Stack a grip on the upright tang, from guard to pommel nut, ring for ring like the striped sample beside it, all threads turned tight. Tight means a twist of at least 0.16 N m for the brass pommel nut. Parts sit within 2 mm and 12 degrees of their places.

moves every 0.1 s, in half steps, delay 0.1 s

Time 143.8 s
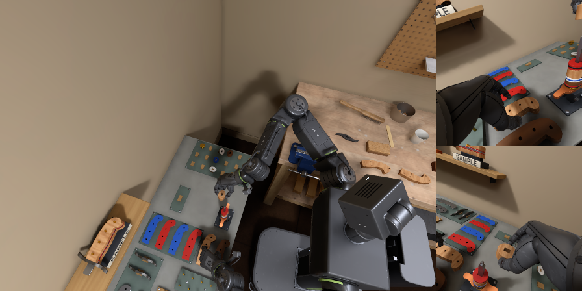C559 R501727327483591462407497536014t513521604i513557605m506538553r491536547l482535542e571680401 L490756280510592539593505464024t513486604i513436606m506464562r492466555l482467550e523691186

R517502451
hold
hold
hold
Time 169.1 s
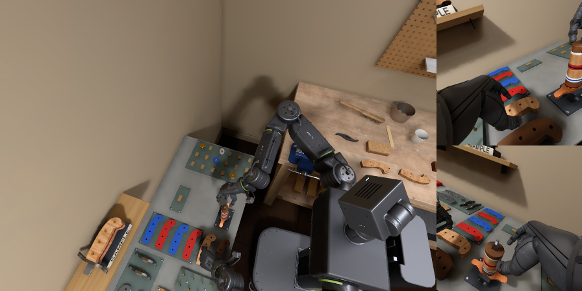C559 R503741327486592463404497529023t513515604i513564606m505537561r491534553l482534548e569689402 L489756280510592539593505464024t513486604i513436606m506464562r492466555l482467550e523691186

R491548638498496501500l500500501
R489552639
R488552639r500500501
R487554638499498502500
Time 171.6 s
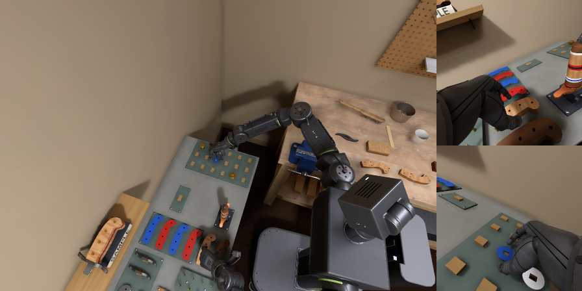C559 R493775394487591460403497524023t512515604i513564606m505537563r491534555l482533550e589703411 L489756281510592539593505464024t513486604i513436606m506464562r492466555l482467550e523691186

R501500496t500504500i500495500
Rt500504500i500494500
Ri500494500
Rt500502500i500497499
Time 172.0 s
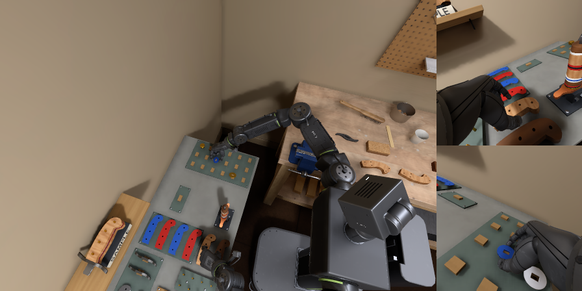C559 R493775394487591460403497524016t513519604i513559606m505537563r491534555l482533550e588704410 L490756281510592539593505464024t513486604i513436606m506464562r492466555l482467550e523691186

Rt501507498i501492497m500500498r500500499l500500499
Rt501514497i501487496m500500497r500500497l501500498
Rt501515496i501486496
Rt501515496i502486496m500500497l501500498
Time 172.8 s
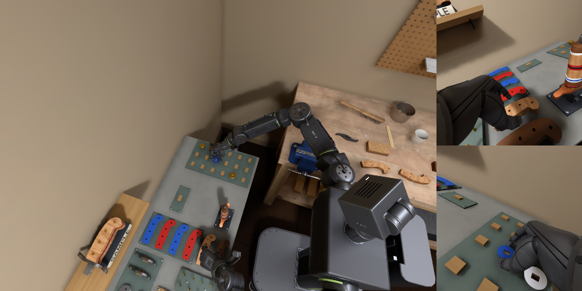C559 R493775394487591460403497524013t513520604i513556605m505537558r492534552l483533547e588704410 L490756281510592539593505464024t513486604i513436606m506464562r492466555l482467550e523691186

Rm500500498r500500498l500500498
Rm500500498r500500498
R501498498
Rm500501498r500501498l500501498
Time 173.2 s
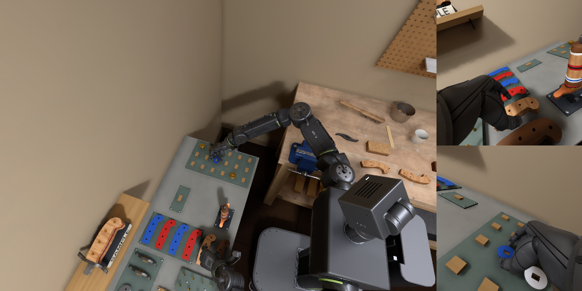C559 R493775394487591460403497524013t512520604i513556605m505537555r492534549l482533545e588703410 L490756281510592539593505464024t513486604i513436606m506464562r492466555l482467550e523691186

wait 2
R504478484
R507456467
R509432441500502500500r500501499l500501500
R513416417500504500500
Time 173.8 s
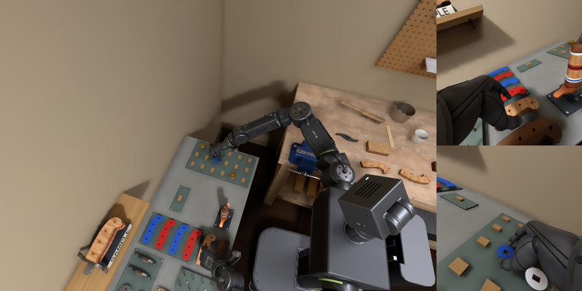C559 R493773392487591460403497524014t512520604i513556605m505538553r492535548l482534543e589702411 L490756281510592539593505464024t513486604i513436606m506464562r492466555l482467550e523691186

R515408397
R516408387499506498500
R517410382
R516412380499506498500
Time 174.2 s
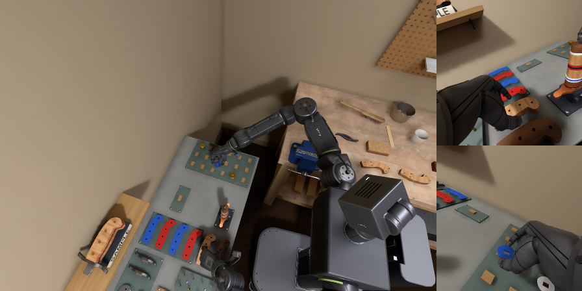C559 R495761379487591460403497526014t512520604i513556605m505538553r492535547l482535543e591696411 L490756281510592539593505464024t513486604i513436606m506464562r492466555l482467550e523691186

R518414378
R517416376498506501500
R518420373
R518422373498504501500
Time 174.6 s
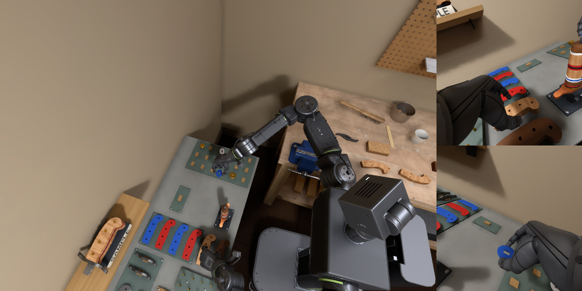C559 R497748360486591461404498529014t512520604i513556605m505538553r492535547l482535543e589693410 L490756281510592539593505464024t513486604i513436606m506464562r492466555l482467550e523691186

R520426371499504498500
R519432369499504498500e421448459
R521438366499504498500
R521448366499504498500
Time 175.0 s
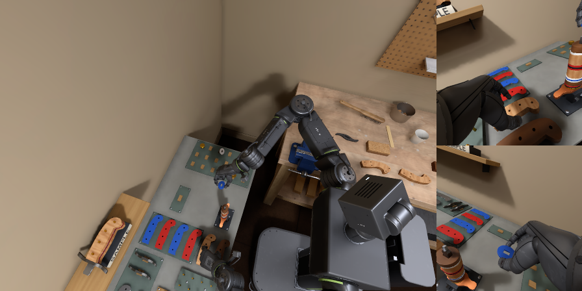C559 R500736341485591461405498531014t512520604i513556605m505538553r492535547l482535543e580687406 L490756281510592539593505464024t513486604i513436606m506464562r492466555l482467550e523691186

R519470382
R516490406
R511500438498502501500
hold
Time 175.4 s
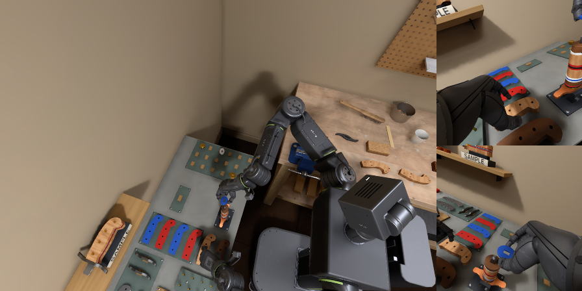C559 R502730322485591461406499533014t512520604i513556605m505538553r492535547l482535543e567680398 L489756280510592539593505464024t513486604i513436606m506464562r492466555l482467550e523691186

hold
hold
hold
hold
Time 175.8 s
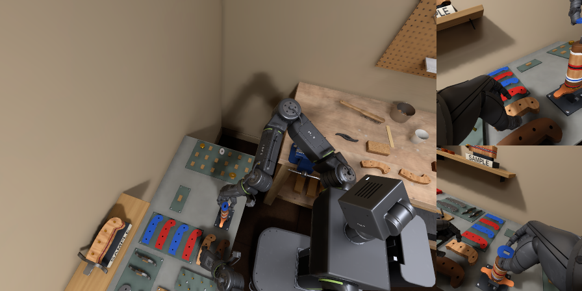C559 R503731318485591460406499534014t512520604i513556605m505538553r492535547l482535543e564680396 L490756280510592539593505464024t513486604i513436606m506464562r492466555l482467550e523691186

hold
hold
R502500501
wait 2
R503504503
R503506503499500498500
R503512503
R502516501
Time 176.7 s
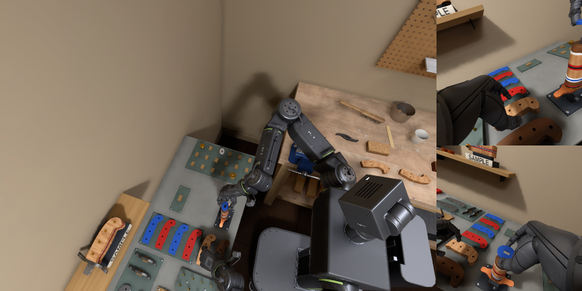C559 R503731319485591460406499534014t512520604i513556605m505538553r492535547l482535543e564681396 L490756280510592539593505464024t513486604i513436606m506464562r492466555l482467550e523691186

R502520501
R502524501e496508499
R502526501
R502526499t501511497i501489497
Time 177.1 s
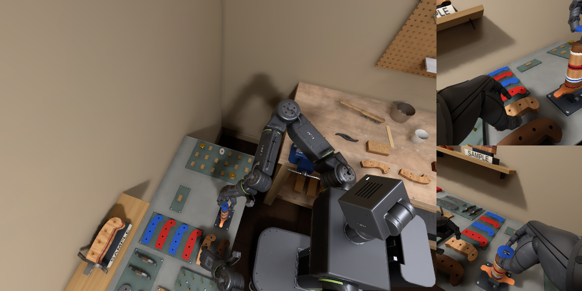C559 R503734319486591460406500534014t512521604i513556605m505538553r492535547l482535543e564682396 L490756280510592539593505464024t513486604i513436606m506464562r492466555l482467550e523691186

R502522499t500504499i500496499
R502518499t500499500i500501500
Rt500499500i500501500
Rt500498500i500502500
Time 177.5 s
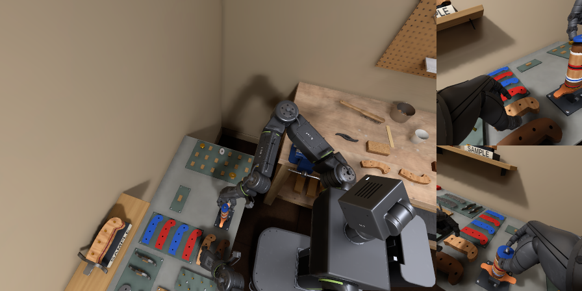C559 R503738319486591460406500534015t512519604i513558605m505538553r492535547l482535543e563684396 L489756280510592539593505464024t513486604i513436606m506464562r492466555l482467550e523691186

Rt500498500i500502500
Rt500496500i500504500
Rt500497500i500504500m500499502r500500501l500500501
R502500501m500499505r500500503
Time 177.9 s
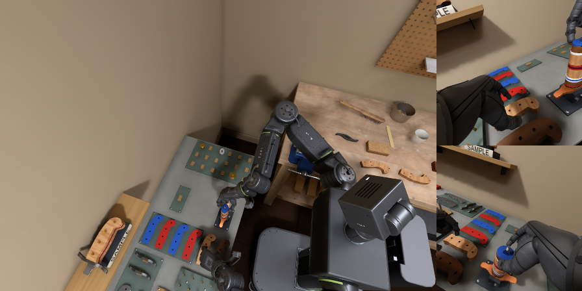C559 R503739319486591460406500534019t512517604i513560605m505538553r492535547l482535543e563684396 L490756280510592539593505464024t513486604i513436606m506464562r492466555l482467550e523691186

R504500505i500502500m500499506r500499503l500498504
R509504524500498500500m500499506r500499505l500499503
R516508547500494500500m500500504l501499505
R518514561500480500500m500500503
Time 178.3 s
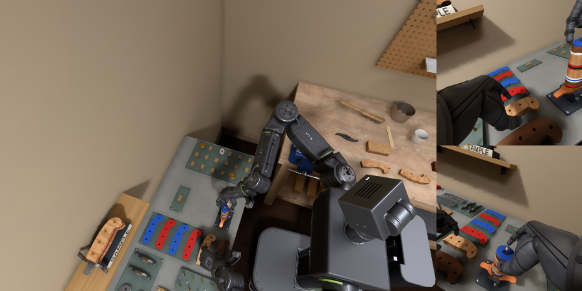C559 R503739320486591460406500534022t512515604i513564605m505536559r492535551l482534546e563685397 L489756280510592539593505464024t513486604i513436606m506464562r492466555l482467550e523691186

R517520564501466502500t500497500i500503500r500500502l501499502
R514524561501456502500t500495500i500505500l500500501e575516542
R511526557499450502500r500500502e569512534
R510526555498448501500l500500501
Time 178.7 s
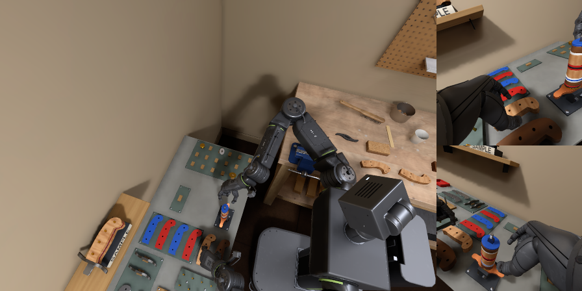C559 R506742329491591459402500520025t512513604i513566605m505536562r492534554l482533549e574688404 L490756281510592539593505464024t513486604i513436606m506464562r492466555l482467550e523691186

R510526553498446501500
R510526553499446502500
R510526553499446504500
R508526554499448504500
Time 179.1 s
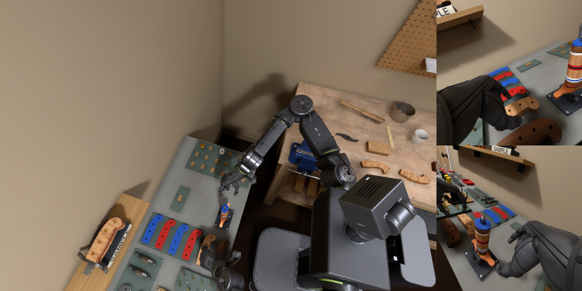C559 R507746337504590457400501492029t512510604i513569605m505536562r492534555l482533550e583689408 L490756280510592539593505464024t513486604i513436606m506464562r492466555l482467550e523691186

R509528552499448504500
R509528552499446502500
R511528549499444502500
R511528549499444502500
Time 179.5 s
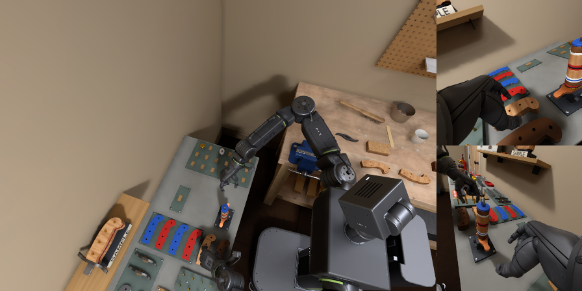C559 R509751345514590459406499466029t512510604i513569605m505536562r492534555l482533550e586693410 L490756281510592539593505464024t513486604i513436606m506464562r492466555l482467550e523691186

R511528549499444502500
R510528547499444502500
R510530547499446502500
R512530547499446502500
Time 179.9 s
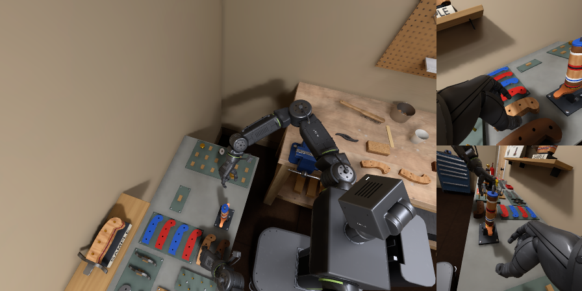C559 R510755353524590465420498440029t512510604i513569605m505536562r492534555l482533550e585699410 L490756281510592539593505464024t513486604i513436606m506464562r492466555l482467550e523691186

R512530547499446502500e462518486
R511530549501446502500
R511532549501446502500
R511530549501446502500
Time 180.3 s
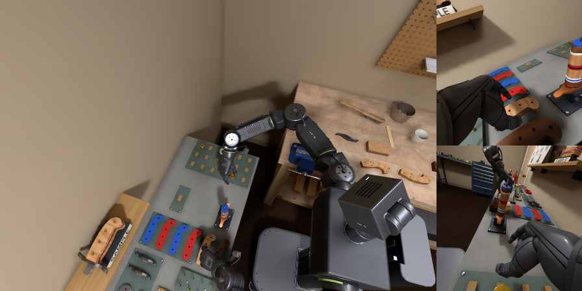C559 R512760361533590472440497420029t512510604i513569605m505536562r492534555l482533550e580703408 L490756281510592539593505464024t513486604i513436606m506464562r492466555l482467550e523691186

R512530547501446502500
R512530547500454500500e453514476
R511528545500464500500e460498479
R508520535500476500500e468488483
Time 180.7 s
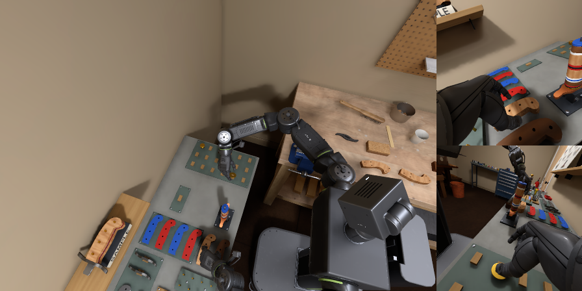C559 R513765369538591482464496407029t512510604i513569605m505536562r492534555l482533550e573706405 L490756281510592539593505464024t513486604i513436606m506464562r492466555l482467550e523691186

Re480492489
hold
hold
hold
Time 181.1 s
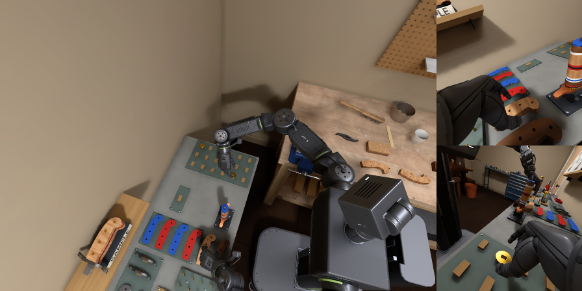C559 R514768374540591485474496404029t512510604i513569605m505536562r492534555l482533550e570705403 L490756281510592539593505464024t513486604i513436606m506464562r492466555l482467550e523692186

hold
R500510492
R500524485
R499536484
R500540485
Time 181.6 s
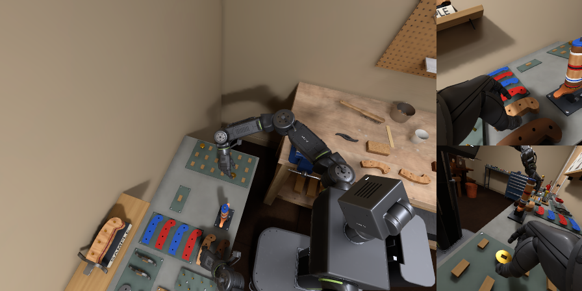C559 R514770373540591486474496403029t512510604i513569605m505536562r492534555l482533550e569705403 L490756281510592539593505464024t513486604i513436606m506464562r492466555l482467550e523692186

R499534490
R501524496t501504500i500497500
R503512497t501506500i500495500
Ri500495500
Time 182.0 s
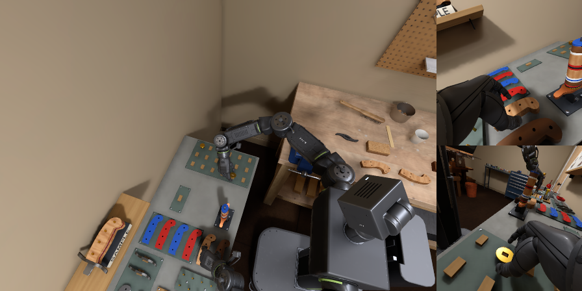C559 R514775371540590486474496403027t512512604i513567605m505536562r492534555l482533550e568708401 L490756281510592539593505464024t513486604i513436606m506464562r492466555l482467550e523692186

Rt500504500i500495500
R504500499t500503500i500495500
Rt500503500i500495500
Rt500503500i500495500
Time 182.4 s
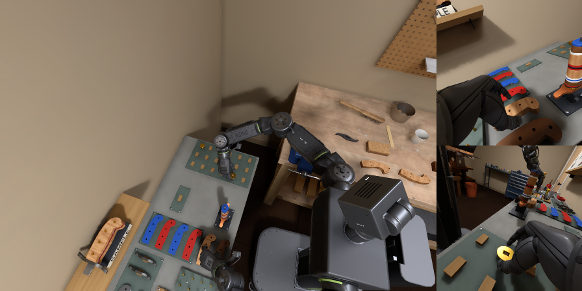C559 R514775371540591486474496403019t513517604i513561605m505536562r492534555l482533550e568709401 L490756281510592539593505464024t513486604i513436606m506464562r492466555l482467550e523692186

Rt500503500i500495500
Rt500504500i500495500
Ri499500500
Ri501495499
R502496499502502499500t500508498i501490497m500500498r500500498l500500498
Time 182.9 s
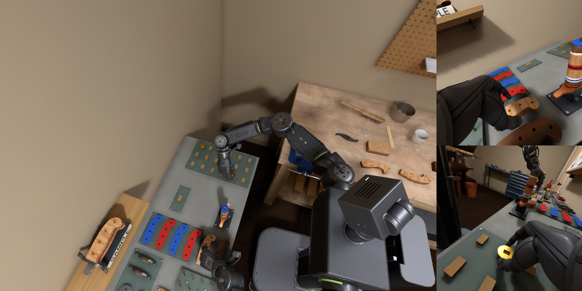C559 R514775371540591486474496403015t513519604i512558606m505536562r492534555l482533550e568709401 L490756280510592539593505464024t513486604i513436606m506464562r492466555l482467550e523692186

R500478494502506499500t501513497i503484495m500500497
R500458487502512499500t501514496r500500498l501500498e511474509
R498442480500524500500t501515496i502485496m500500497r500500498l501500498e526468517
R496434474500536500500m500500497r500500498e538462522
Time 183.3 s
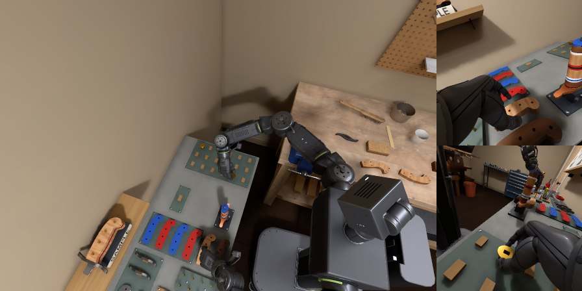C559 R514773371540591486472497404013t513520604i514556605m505536559r492534553l482533548e569707402 L489756281510592539593505464024t513486604i513436606m506464562r492466555l482467550e523692186

R496432466500546500500r500500498l500500498e547464525
R495434462500550500500m500500497r500500498l500500498e550468527
R496436457498552501500e548470521
R493438456500552500500m500500498r500500498l500500498e545470518
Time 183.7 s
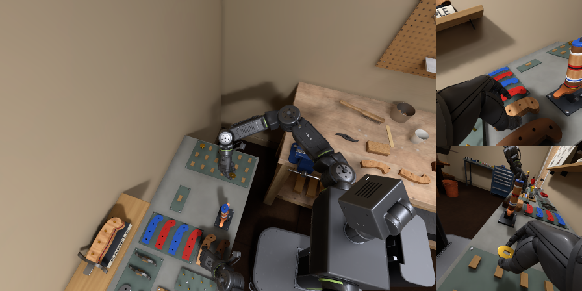C559 R513764366536591478453498412013t513520604i513556605m505536556r492534551l483533546e575701406 L490756281510592539593505464024t513486604i513436606m506464562r492466555l482467550e523691186

R492440452500552500500e542466515
R491442450500552500500m500501498r499500498l500501498
R493444448500552500500
R493444448500554500500
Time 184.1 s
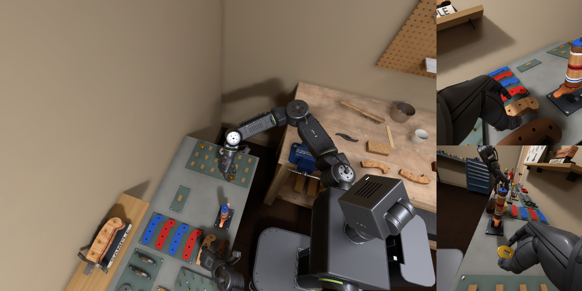C559 R511755359529591470431498428013t513520604i513556605m505537554r492534549l482533544e582696409 L490756281510592539593505464024t513486604i513436606m506464562r492466555l482467550e523691186

R494446445498554501500r500501499l500501499
R494446445498554501500
R493448443498552501500
R493448442500552500500e500452492
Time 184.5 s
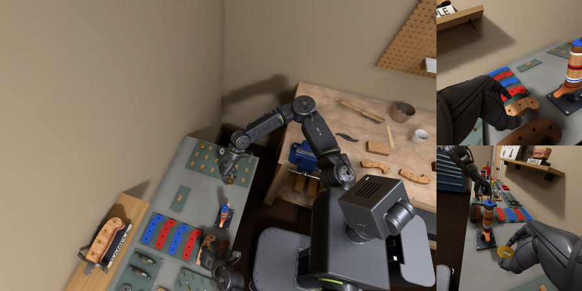C559 R510747351520591463413499450014t513520604i513556605m505537553r492535548l482535543e587691409 L490756281510592539593505464024t513486604i513436606m506464562r492466555l482467550e523691186

R492450440500552500500e490454488
R492450438500552500500r500501499e483458486
R492452438499552502500
R491454436499552502500
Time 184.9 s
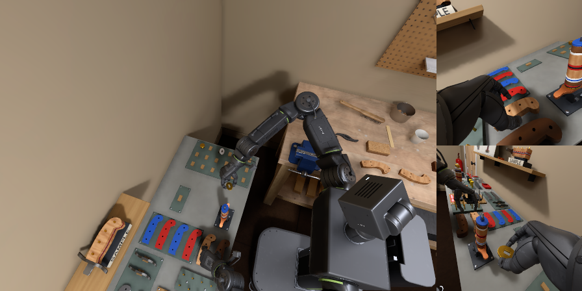C559 R508739342509591460403499476014t513520604i513556605m505537553r492535547l482535543e586684408 L490756281510592539593505464024t513486604i513436606m506464562r492466555l482467550e523691186

R489458436499552502500
R489460434498554501500
R488466431498554501500
R487472429499552502500e423456446
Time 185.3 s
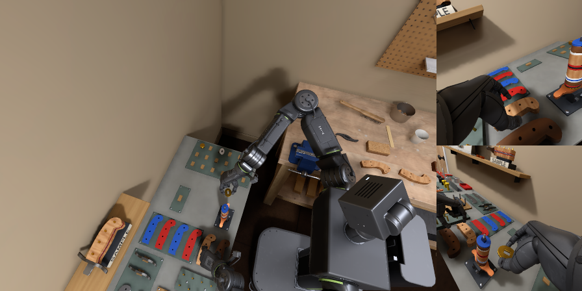C559 R506733332498591459400499502014t513520604i513556605m505537553r492536547l482535543e581677404 L490756281510592539593505464024t513486604i513436606m506464562r492466555l482467550e523691186

R488486431499546502500
R490500438499536502500
R495506456
hold
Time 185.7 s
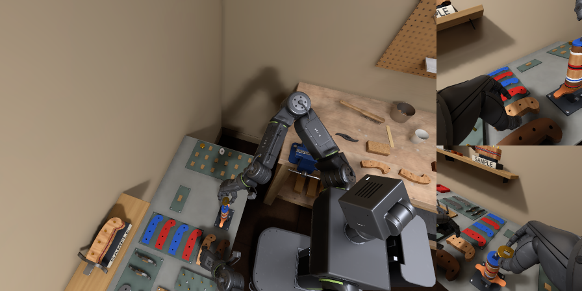C559 R503730322487591461404498527014t513520604i513556605m505537553r492536547l482535543e569672396 L490756280510592539593505464024t513486604i513436606m506464562r492466555l482467550e523691186

R501500489
R503500497500502500500
hold
hold
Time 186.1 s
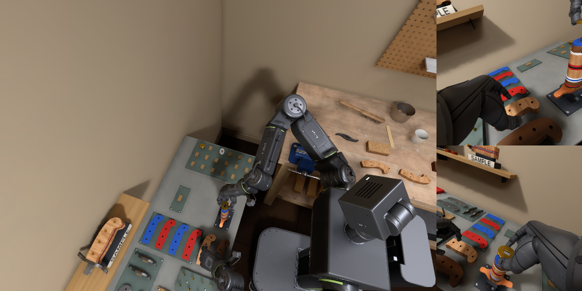C559 R503731319485591461405498532014t513520604i513556605m505537553r492536547l482535543e565671393 L490756280510592539593505464024t513486604i513436606m506464562r492466555l482467550e523691186

R502502499502500499500
R502504499504498499500
R502510499
R502514499
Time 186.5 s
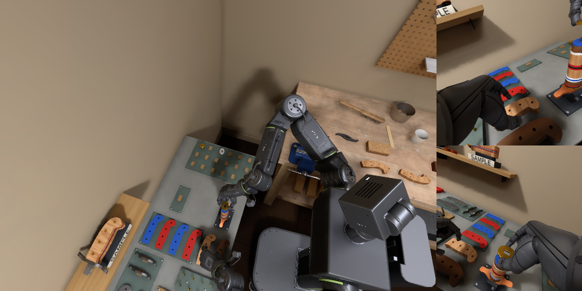C559 R503731319485591462405498532014t513520604i513556605m505537553r492536547l482535543e565671393 L489756280510592539593505464024t513486604i513436606m506464562r492466555l482467550e523691186

R502520499
R502522499
R502522499
R502520499t501511498i501489497
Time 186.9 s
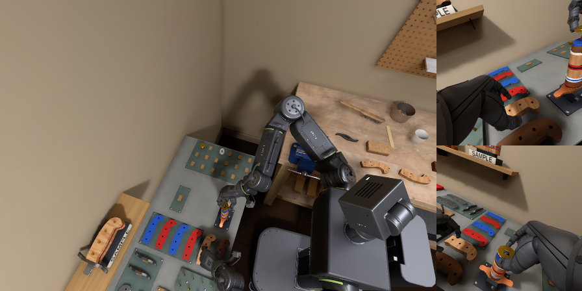C559 R503734319486592463405498531014t513520604i513556605m505537553r492536547l482535543e564672393 L490756280510592539593505464024t513486604i513436606m506464562r492466555l482467550e523691186

R502516501t500504499i500496499
R502514501t500499500i500501500
Rt500499500
Rt500498500i500502500
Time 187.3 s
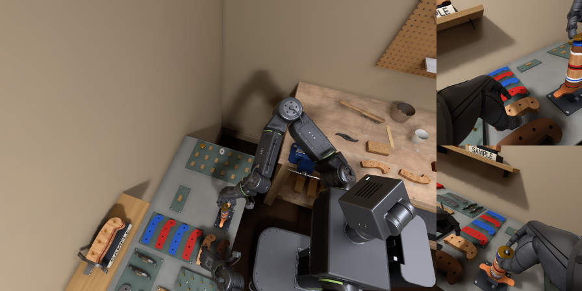C559 R503737319486592463405498531015t513519604i512557605m505537553r492536547l482535543e563674393 L489756280510592539593505464024t513486604i513436606m506464562r492466555l482467550e523691186

Rt500498500i500502500
Rt500495500i500506500m500500501r500499501l500500501
Rt500497500m500499505r500498503l501498502
Rm500498506r500499505l500499503
